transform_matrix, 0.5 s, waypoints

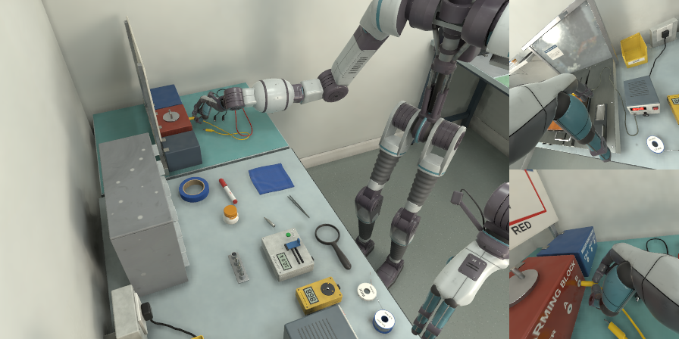R 463 -824 33, 60 -33 -73, -49 -87 0, 0, tips 22 45 134, 27 68 136, 9 55 79. L 753 394 321, 0 0 -100, -100 0 0, 119, tips 21 13 152, 30 -130 154, 6 -130 154. Base. Camera 1286 409 1088, -51 -52 -69, -70 71 -2
right matrix: 0.633 -0.489 0.601 0.463 -0.358 -0.872 -0.333 -0.824 0.687 -0.005 -0.727 0.033; gripper: 0.000; thumb: 0.022 0.045 0.134; index: 0.027 0.068 0.136; middle: 0.009 0.055 0.079
left matrix: 0.000 -1.000 0.001 0.753 -1.000 0.000 -0.001 0.394 0.001 -0.001 -1.000 0.321; gripper: 0.119; thumb: 0.021 0.013 0.152; index: 0.030 -0.130 0.154; middle: 0.006 -0.130 0.154
base: 0.000 0.000 0.000

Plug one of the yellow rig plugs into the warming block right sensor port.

right matrix: 0.631 -0.487 0.603 0.478 -0.357 -0.873 -0.332 -0.826 0.689 -0.005 -0.725 0.032; thumb: 0.027 0.062 0.124; index: 0.031 0.050 0.125
left matrix: 0.000 -1.000 0.000 0.755 -1.000 0.000 0.000 0.393 0.000 0.000 -1.000 0.320
